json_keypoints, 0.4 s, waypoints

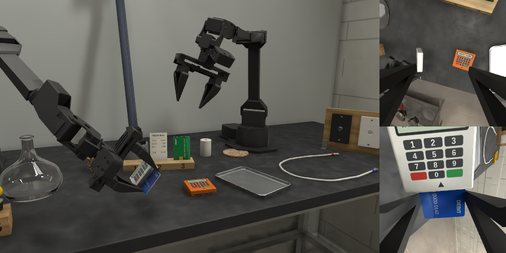R 420 -72 78, 6 78 -63, 5 62 78, 53. L 317 79 235, 0 -34 -94, 0 94 -34, 66. Camera 1047 -250 344, -89 40 -22, 41 91 1
{"right": {"points": [413.2, -164.9, 153.4, 418.1, -94.4, 49.8, 421.9, -48.9, 106.6]}, "left": {"points": [317.4, 119.3, 348.0, 317.1, 119.2, 220.5, 317.4, 38.2, 249.6]}}

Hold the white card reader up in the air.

{"right": {"points": [404.4, -144.6, 200.0, 404.4, -63.4, 106.2, 406.6, -27.9, 158.1]}, "left": {"points": [315.5, 109.6, 339.0, 315.0, 92.0, 212.8, 315.3, 15.8, 252.7]}}
